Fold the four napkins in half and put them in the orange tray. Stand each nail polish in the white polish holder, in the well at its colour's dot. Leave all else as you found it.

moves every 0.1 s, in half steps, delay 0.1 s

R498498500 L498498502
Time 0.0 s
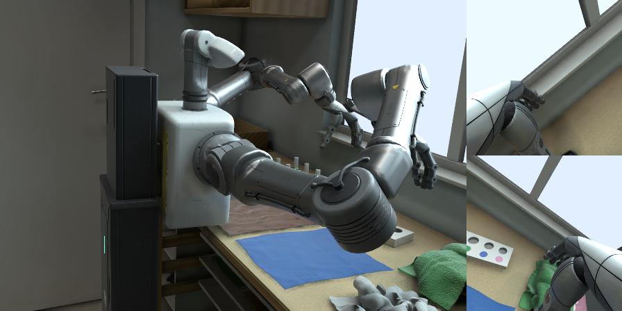C515 R595579513500600500594500534103t509490633i525612635m507613635r489613631e547566430 L589586630500600500406500466104t509510633i525388635m507387635r489387631e521540700

B498501500
B492505501
B484511502
B475517502
R490494504 L490496502 B467521503
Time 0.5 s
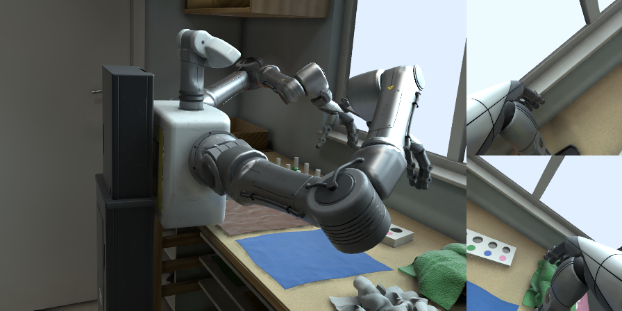C515 R589580515499600500594500534103t509490633i525612635m507613635r489613631e541565432 L583586632499600500406499466104t509510633i525388635m507387635r489387631e514540702

B459526504
B453530504
B448533504
B445536505
B441538506
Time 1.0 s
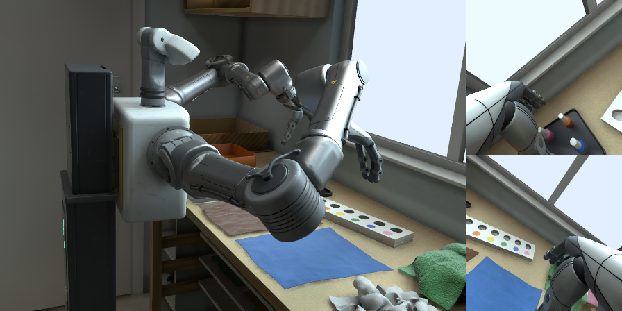C515 R564579523500600500593500536103t509490633i525612635m507613635r489613631e521566437 L556586639499600500407500464104t509510633i525388635m507387635r489387631e491540707

B439539506
B438539506
B439539505
B441538505
B445536505
